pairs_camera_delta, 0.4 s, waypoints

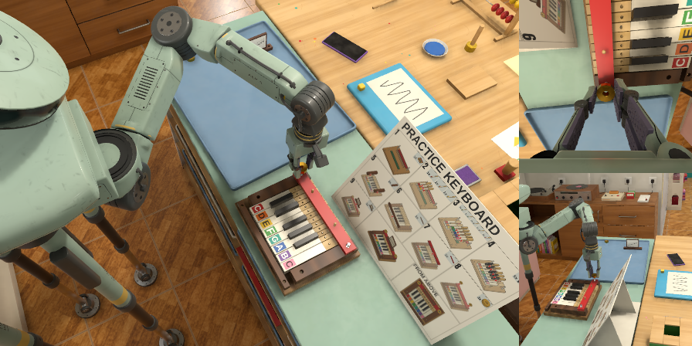R 109 -19 1069, 0 50 87, -92 34 -19, 28. Base. Camera 1012, 0 -51 -86

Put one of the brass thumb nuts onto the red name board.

position x=+0 y=+5 z=+1 rotation rx=-0.3 ry=+0.0 rz=+0.1 grip=-27 | base forward=+0 left=+0 turn_left=+0.0
